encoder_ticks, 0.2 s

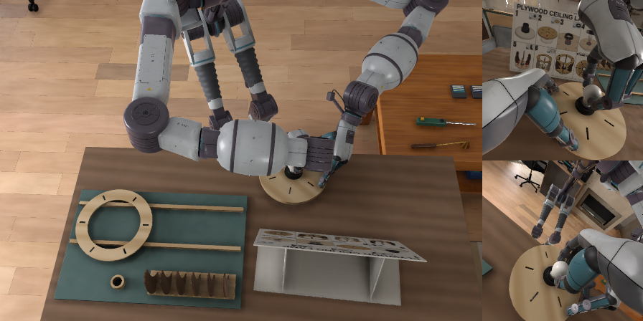R joints 119 30 -94 91 124 -94 -103, 642 -41 122, 1 -1 -100, -96 28 -1, 34, tips 21 30 153, 34 86 155, 9 84 154. L joints 93 56 -79 120 56 -36 72, 652 30 69, -14 -63 -77, -98 21 1, 85, tips 22 14 152, 21 -130 153, 8 -54 93. Torso joints 395. Base. Camera 1276 -447 1394, -48 17 -86, 40 91 -4
3401,2388,978,3081,3461,980,878,34,21,30,153,34,86,155,9,84,154,3103,2684,1144,3415,2691,1636,2872,85,22,14,152,21,-130,153,8,-54,93,395,0,0,2048

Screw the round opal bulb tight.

3397,2463,982,3141,3465,1150,1101,19,24,54,146,32,70,151,8,72,150,3103,2683,1143,3414,2694,1635,2871,83,21,13,153,20,-128,153,8,-54,93,395,0,0,2048
